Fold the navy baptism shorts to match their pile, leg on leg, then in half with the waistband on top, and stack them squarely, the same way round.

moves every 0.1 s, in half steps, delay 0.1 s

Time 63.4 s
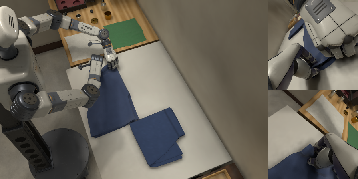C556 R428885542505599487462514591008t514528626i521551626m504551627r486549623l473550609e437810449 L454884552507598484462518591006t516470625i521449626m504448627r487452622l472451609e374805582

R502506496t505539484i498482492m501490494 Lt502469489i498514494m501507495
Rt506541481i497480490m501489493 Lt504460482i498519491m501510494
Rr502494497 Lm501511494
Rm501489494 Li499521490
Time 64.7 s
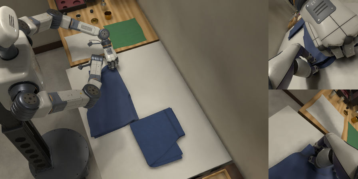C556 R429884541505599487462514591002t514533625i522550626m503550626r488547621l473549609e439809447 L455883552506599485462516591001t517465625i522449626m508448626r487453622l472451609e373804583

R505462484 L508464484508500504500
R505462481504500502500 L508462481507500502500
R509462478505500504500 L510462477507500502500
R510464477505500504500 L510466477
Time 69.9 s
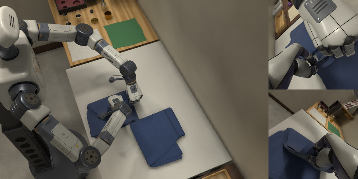C556 R464861460494599515462484591002t514534625i522551626m504551626r488546621l473549609e444799361 L490861471493599515462484591001t517465625i522449626m508448626r487453622l472451609e425794537

R512530473502500503500 L512530473
R511528474 L511528474503500500500
R510526477503500500500 L510526477
R509524478 L507524480503500500500
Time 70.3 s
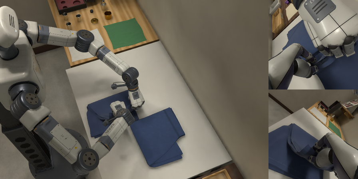C556 R467867454492598517462481591002t514534625i522551626m504551626r488546621l473549609e442801360 L493867465493598517462482591001t517465625i522449626m508448626r487453622l472451609e426796528

R507520482 L507520482
R504512489 L504512489
R502504496 L502504496502500499500
hold
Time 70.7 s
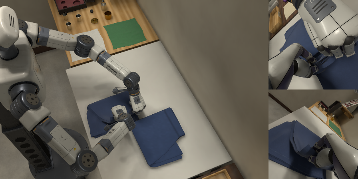C556 R468871451493598518462481590002t514534625i522551626m504551626r488546621l473549609e441802359 L494871462492598518462481590001t517465625i522449626m508448626r487453622l472451609e427797521

hold
hold
R504506492505500504500 L505504494
R508512484512500506500 L507508487497500500500
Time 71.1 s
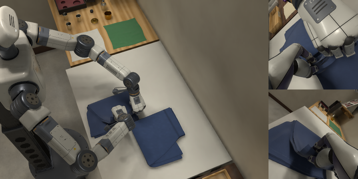C556 R468871451493598518462481590002t514534625i522551626m504551626r488546621l473549609e441802359 L494871462493598518462480590001t517465625i522449626m508448626r487453622l472451609e427797521

R510518477516500508500 L510512480494500499500
R511520474519500508500 L510514477493500498500
R511522474519500508500 L512516476493500498500
R511524474519500508500 L511514479495500496500
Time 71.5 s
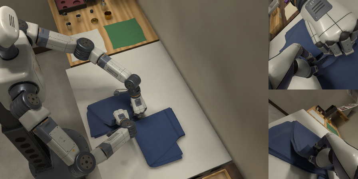C556 R470874447488595528463470588002t514534625i522551626m504551626r488546621l473549609e438805359 L496873458493599515462483591001t517465625i522449626m508448626r487453622l472451609e426798515

R510522477518500507500 L510512480495500496500
R509518478515500506500 L508510481
L506506491497500500500
R502504496
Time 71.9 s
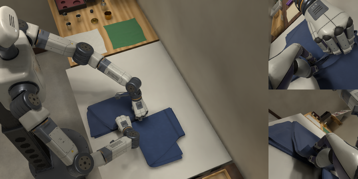C556 R472878443483590539465457583001t514534625i522551626m504551627r488546621l473549609e435810360 L498876454495599512462487591001t517465625i522449626m508448626r487453622l472451609e426799508

Rt505539481m501486493
L500500500
Ri496478489m500486493
hold
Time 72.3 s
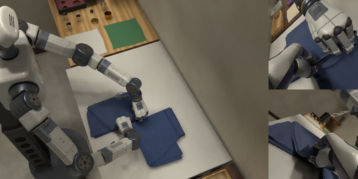C556 R472879443483590540465456583001t515534625i522551626m508551627r488546620l473549609e435810361 L498876454495599511462488592001t517465625i522449626m508448626r487453622l472451609e426799507

Rt505539481
L502498499
hold
hold
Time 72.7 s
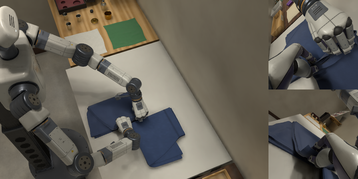C556 R472879443483590540465456583001t514535625i522551626m504551627r488546620l473549609e435810361 L498876453495599511462488592001t517465625i522449626m508448626r487453622l472451609e426799507

L502500499
hold
hold
Rt505534485i497482492m501490494r500501500l499502500 L500500500t502468485i497518492m497510495r500497500l499498501
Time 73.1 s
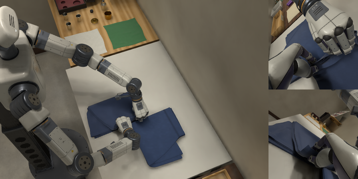C556 R472879443483590540465456583001t514535625i522551626m504551627r488546620l473549609e435810361 L498876453495599511462488592001t517465625i522449626m508448626r487453622l472451609e426799506

Rt502514495i499499499m500506499r500508501l497512502 Lt500487494i499500498m497497498r499489501l498488502
Rt501489500i499519501m500518500r499525502l498525501 Lt498511500i500481501m498483500r498471502l499476501
Rt501481500i500523500m500521499r499528501l501526500 Lt498520500i500477500m500478501r499470501l501478500
Rt501477500i499521499m501516499r500521500 Lt498524501i499480499m500483500r501481499l502482498
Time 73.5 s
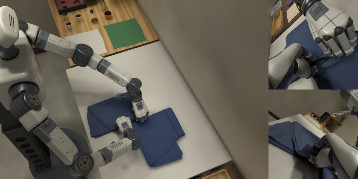C556 R472879443483590540465456583007t514535624i522557627m504559627r487556622l470562611e435810361 L498876453495599511462488592005t517464623i522443626m504443625r486440623l470439611e426799506

Rt500487499i499512498m500512498r501511499l502508498 Lt499513500i499488499m500488499r502495498l501490498
Rt500497499m500506499 Lt500504500l501494499
Rt500501500i500501500m500503500r500502500 Li500498500
Rl500501500 Lt500499500m500499500
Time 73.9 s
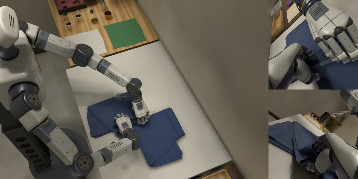C556 R472879443483590540465456583048t515515624i521578625m504577625r488578621l473579609e435810361 L498876453495599511462488592047t515485624i521422625m504423625r488422622l472420609e426799506

hold
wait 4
R500498497 L500498500
R502496493 L500496500
R503494490 L500494497499500498500
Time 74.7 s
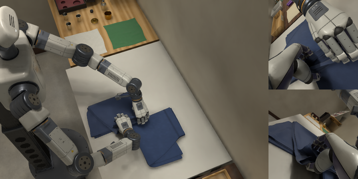C556 R472879442483590540465456583047t515516624i521577626m504578625r487579621l473580609e435810361 L498876453495599511462488592047t515484624i521422626m504422625r488422622l472419609e426799506

R504494489 L502492496
R506492488 L502492496
R506490485500502500500e503488490 L500490497499500498500
R505492486 L500492497
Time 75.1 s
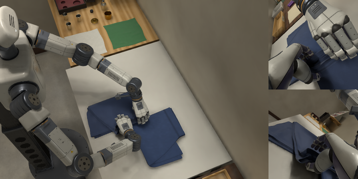C556 R473877440483590540465456583047t515516624i521578626m504578625r487579621l473580609e435809359 L499875452496599510461489592047t515484624i521422626m504422625r488422622l472419609e426799507

R504494489 L502492499497500500500
R502494493
R502496496
hold
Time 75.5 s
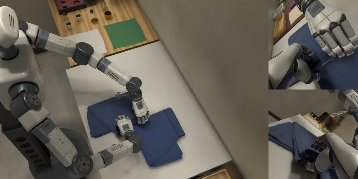C556 R474876438483590540466457583047t515516624i521578626m504578625r487579621l473580609e435808358 L499873452496600509462490592047t515484624i521422626m504422625r488422622l472419609e426798508

hold
R502502499496500498500 L499490498
R504506495492500496500 L500480497
R506508491488500494500 L502474499499500498500
R506508488485498494500 L500472500
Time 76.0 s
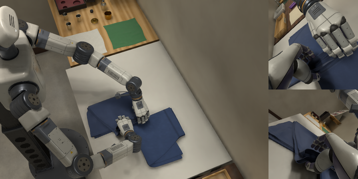C556 R474876437484591538465459584047t515516624i521578626m504578625r487579621l473580609e435807357 L499871452496600509461490592047t515484624i521422626m504422625r488422622l472419609e427798510

R506508485485498494500 L498468501497500500500e506488531
R508510484484500492500 L498468501496500498500e507486532
R509508483482500493500 L498468507496500498500
R510506480482500493500 L496468511494500499500
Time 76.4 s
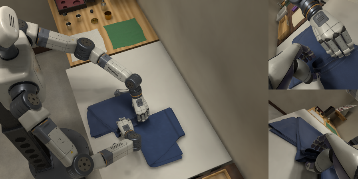C556 R476878434488595528463470588047t515516624i521578626m504578625r487579621l473580609e436805356 L499865452497600507461492592047t515484624i521422626m504422625r488422622l472419609e428796515

R510506477485500494500 L493468518
R512506473485500494500 L490470520496500498500
R513506470486500495500 L488472524496500498500
R513506470488500494500 L487476530494500499500
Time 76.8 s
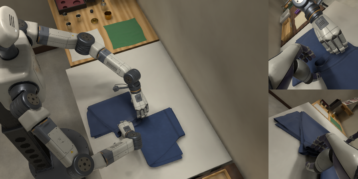C556 R478880429493598517462482590047t515516624i521578626m504578625r487579621l473580609e437802355 L498859455499600504461495592047t515484624i521422626m504422625r488422622l472419609e428794524

R512504473488500494500 L489478531
R512504473489500496500 L487480530497500500500
R512502476490500497500e506484495 L488484527496500498500
R509502478492500496500 L489488526
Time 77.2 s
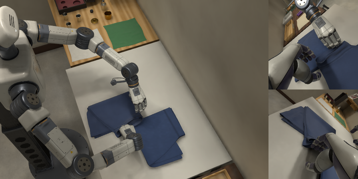C556 R481881423496600509461490592047t515516624i521578626m504578625r487579621l473580609e438800354 L495854460500600502461498592047t515484624i521422626m504422625r488422622l472419609e426794534

R505500486 L494492515
L496496505
hold
R500500500
